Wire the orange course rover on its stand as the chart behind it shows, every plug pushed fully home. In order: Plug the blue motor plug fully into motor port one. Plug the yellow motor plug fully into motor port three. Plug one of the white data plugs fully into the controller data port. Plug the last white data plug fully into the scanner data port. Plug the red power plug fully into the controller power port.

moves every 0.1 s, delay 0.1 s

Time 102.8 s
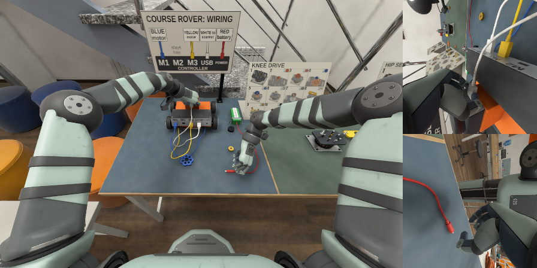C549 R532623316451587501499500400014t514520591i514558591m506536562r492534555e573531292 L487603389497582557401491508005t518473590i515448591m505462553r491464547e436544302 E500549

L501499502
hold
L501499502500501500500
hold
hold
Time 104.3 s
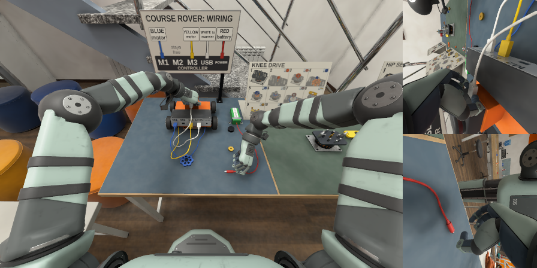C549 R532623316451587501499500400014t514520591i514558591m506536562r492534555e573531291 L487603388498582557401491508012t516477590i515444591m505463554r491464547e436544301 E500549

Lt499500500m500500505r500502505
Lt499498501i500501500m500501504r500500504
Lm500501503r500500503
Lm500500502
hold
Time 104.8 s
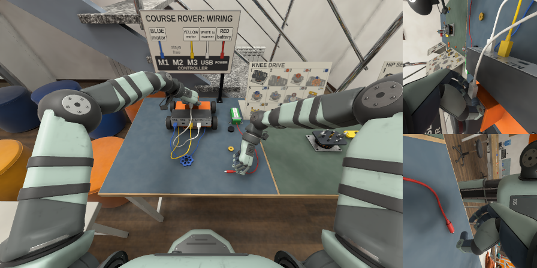C549 R532623316451587501499500400014t514520591i514558591m506536562r492534555e573531291 L486603388498582557401491508015t514480591i514441591m505464561r491466555e436544301 E500549

hold
L499499498
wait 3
L500495496499499499500
L500492492498497498500
L500495485495494496500e489498497
L500500481493492494500
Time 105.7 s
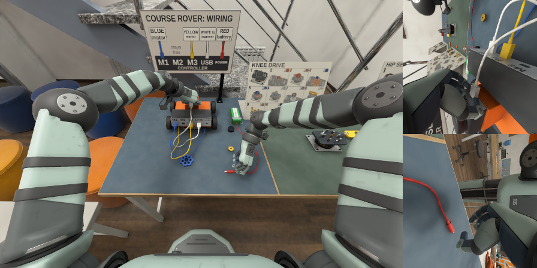C549 R532623315451587501499500400014t514520591i514558591m506536562r492534555e573531291 L486601387498583555400493506015t514480591i514442591m505463562r491466555e434542300 E500549

L499505486494494495500
L499507494
L500506498499499499500
hold
hold
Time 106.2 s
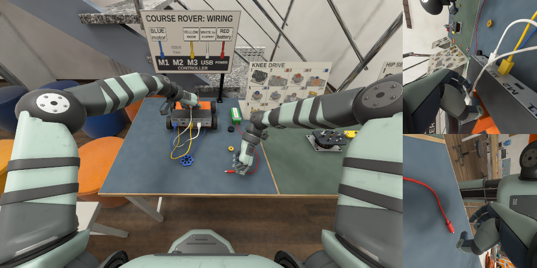C549 R532623316451587501499500400014t514520591i514558591m506536562r492534555e573531291 L487604381499587548400500498015t514480591i514442591m505463562r491466555e429542299 E500549

hold
L499500499500501500500t500499499i500502500
L500501499500502500500t500495499i500505500
Lt500496500
L501500499t500496500i500505500
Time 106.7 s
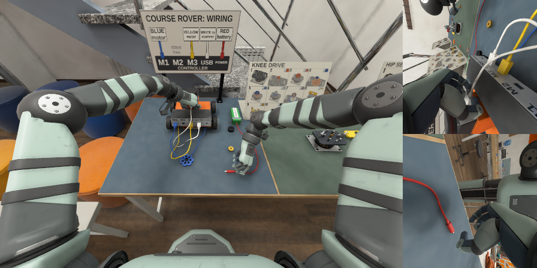C549 R532623316451587501499500400014t514520591i514558591m506536562r492534555e573531291 L487604382500588548400500500011t514478590i514444591m505463562r491466555e429543299 E500549

L501499499i500505500
Lt500498500i500505500
Lt500498500i500505500
Lt500497500i500505500
L500498500t500497500i500505500
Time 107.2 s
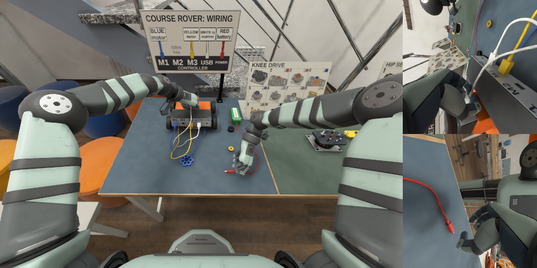C549 R532623316451587501499500400014t514520591i514558591m506536562r492534555e573531291 L487604382500588548400500500004t514474590i515451592m505463562r491466555e430543299 E500549

L500497503501501500500t500497500i501505500
L499497506500502500500t500496500i501504499
L498498510500503500500t499500500i500501500
L498498514501503500500t499495497i501505497m500500499r500500499
L497499517502502500500t499490494i502511493m500500497r500500497
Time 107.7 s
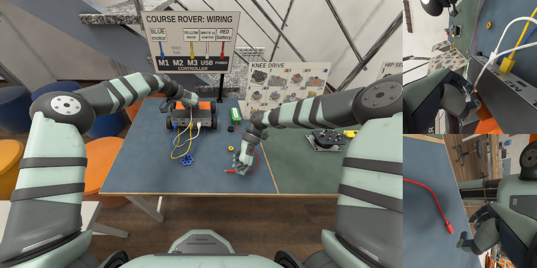C548 R532622316451587501499501400014t514520591i514558591m506536562r492534555e573531293 L487604384502588547400500504000t517471590i516455592m505463562r491466555e432545302 E500549

L496499517502501500500t499486492i502514491
Lt499486493m500500497
L496500509501498499500m500500497r500500498
L496500505501496499500i502513493r500500498
L497500504
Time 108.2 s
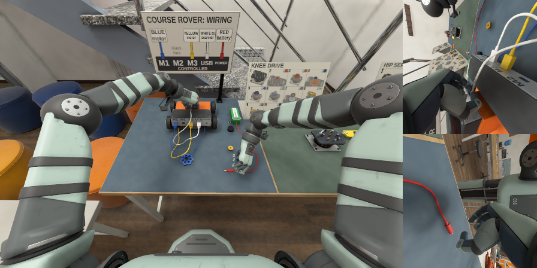C548 R532623317451587501499501400014t514520591i514558591m506536562r492534555e572531294 L487603386503588548400500506000t518471589i517456590m505463557r491466552e433547303 E500549

Lm500500497r500500498
hold
Lr500499498
L497500505m500500498
L497500503t499491496i501507495m500500501r501500500
L497500500t498499499i499496499m500500505r500501504
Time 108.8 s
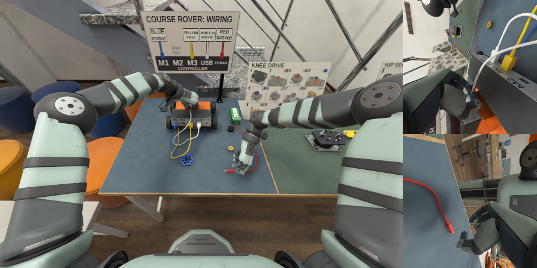C549 R532623316451587501499501400014t514520591i514558591m506536562r492534555e573531293 L487603385502588548400500505000t517471590i516457591m506463554r491465549e432545302 E500549

Lt497506501i498489501r500502506
L499499499t497508502i497488501m500500505r500501505
L499495498501498500500t497509502i497489501m500500505r500500503
L499490497t497507502
L499483495500498500500t499503501i500499500r500499501
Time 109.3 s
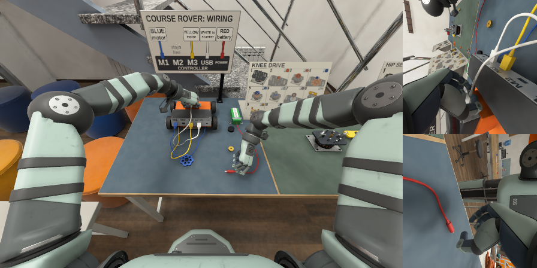C549 R532623316451587501499500400014t514520591i514558591m506536562r492534555e573531292 L487603384501587549400500503009t515476590i515445591m506463561r492467555e431544300 E500549

L499477495500497500500t500499500
L499478496500498500500i500502500
L500484497
L500492498
hold
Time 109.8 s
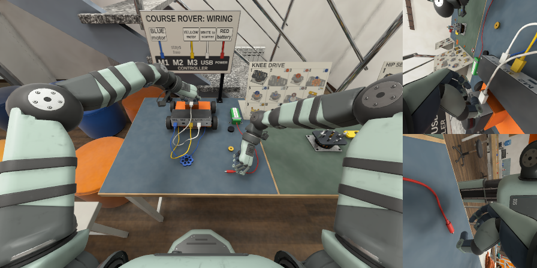C549 R532623316451587501499500400014t514520591i514558591m506536562r492534555e573531292 L486593382500587549400500500011t514478591i514444591m506463563r492466555e431538297 E500549

hold
hold
R498505498 L495495494
R495512497e491508509 L490490489
R493519496e485512513 L479487483500499500500
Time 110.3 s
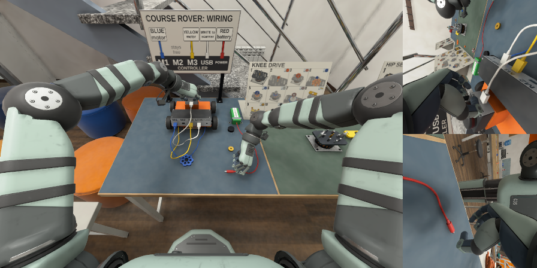C549 R532623315451587501499500400014t514520591i514558591m506536562r492534555e572531292 L486592382500587549400500500011t514477591i514444591m506463563r492466555e430537296 E500549

R493524497500499500500e483516516 L468486478500498500500
R494523497e485517515 L459489476500496500500
R497518498e488514511 L454493477500493500500
R499511499e492510508 L453496478501491500500
R500505499e494506505 L452499479501490500500
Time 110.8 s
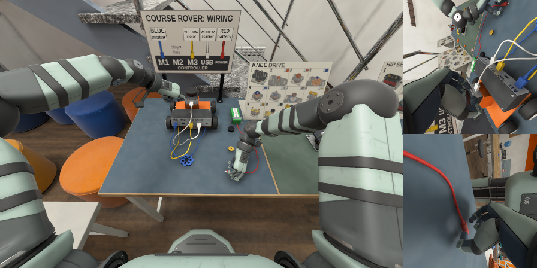C549 R529635315451587500501500400014t514520591i514558591m506536562r492534555e564537298 L468586371497587549400500493011t514477591i514444591m506463563r492466555e414530284 E500549

R501502498e497504503 L452501480501489500500
Re500504502 L453502482501487501500e471505474
Ri500501501 L456502484501486501500
L461502486501485501500
L472502489501487501500
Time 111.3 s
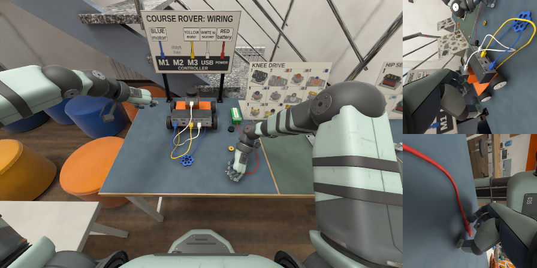C549 R529636315451587500500500400014t514520590i514557591m506536562r492534555e563538299 L442587361485586549404500471011t514477591i514444591m506463563r492466555e397532269 E500549

L483501493501490501500
Rt501500500i500502501 L493500497
L499499499500498500500
hold
hold
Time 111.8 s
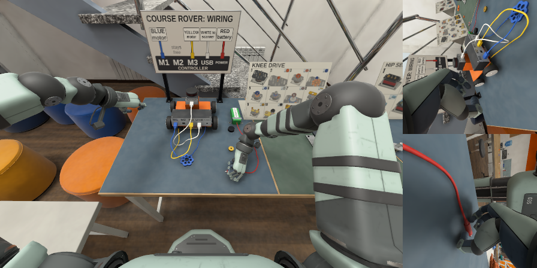C549 R529636315451587500500500400014t514520590i514558591m506536562r492534555e563538299 L432588358477585547410500457011t514477591i514444591m506463563r492466555e393532263 E500549

hold
Ri499502502
L502499499
Ri499503502 L503499499
hold
Ri499503502
hold
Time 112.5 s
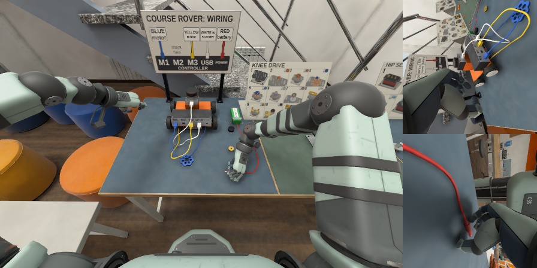C549 R529636315451587500501500400014t514521590i514558591m506536562r492534555e563538299 L433587358477585547410500456011t514477591i514444591m506463563r492466555e393532263 E500549

Rt501500501 L501499499
R501501499t500503500i500498501
R502500499t500505500i500496501
Ri500495500e499503502
R502500500500501501500i501495500
Ri501495500
Rt500502500i500495500
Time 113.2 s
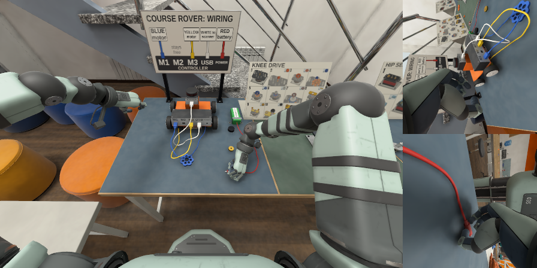C549 R529636315451587500500500400007t514525590i515553592m506536562r492534555e563538299 L433587358477585547410500456011t514477591i514444591m506463563r492466555e393532263 E500549

Ri500495500
Rt500503500i500495500
Ri500495500
Rt501501499i501498499m500500499
R500497501t501506496i501494496m500500498r500500498
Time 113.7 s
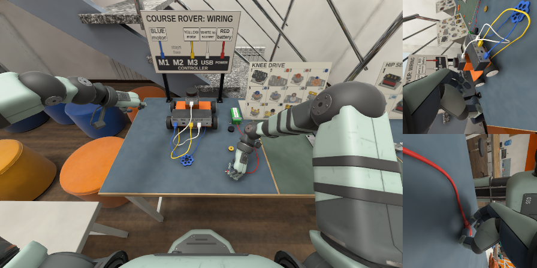C549 R529636315450587500500500400003t514527591i515548592m506536562r492534555e563538299 L433587358477585548410500456011t514477591i514444591m506463563r492466555e393532263 E500549

R500491503t501510494i502491494m500500497e498498499
R499479507500502500500t500506497i501494497r500500498
R497467512499507500500t500503499i500497498m500500497r500500498
R494459517499514500500r500500498
R491457520498522500500i501497498m500500497r500500498
